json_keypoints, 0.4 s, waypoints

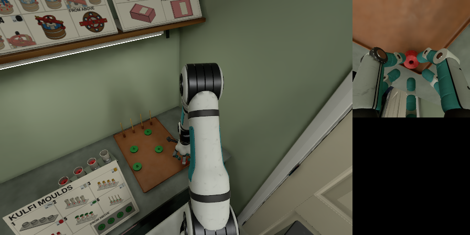R 439 -222 62, 0 0 -100, -39 -92 0, 43, tips 0 -29 146, 28 -9 147, 17 24 147, -18 24 147, -28 -10 146. Base. Camera 9 138 912, 59 -42 -69, -57 -82 0
{"arm": {"points": [439.2, -221.9, 182.2, 451.1, -192.9, 62.2, 427.0, -250.7, 62.2], "thumb": [0.0, -29.1, 146.1], "index": [28.4, -9.2, 146.9], "middle": [17.2, 23.5, 146.6], "ring": [-17.6, 23.9, 146.5], "little": [-28.1, -9.6, 146.4]}, "base": [0.0, 0.0, 0.000]}

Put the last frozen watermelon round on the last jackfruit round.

{"arm": {"points": [439.5, -222.3, 156.2, 451.4, -193.1, 36.2, 427.1, -251.2, 36.2], "thumb": [0.0, -28.6, 146.1], "index": [27.8, -9.5, 146.9], "middle": [17.4, 23.7, 146.8], "ring": [-17.6, 24.0, 146.5], "little": [-27.9, -9.7, 146.3]}, "base": [0.3, -0.2, 0.000]}
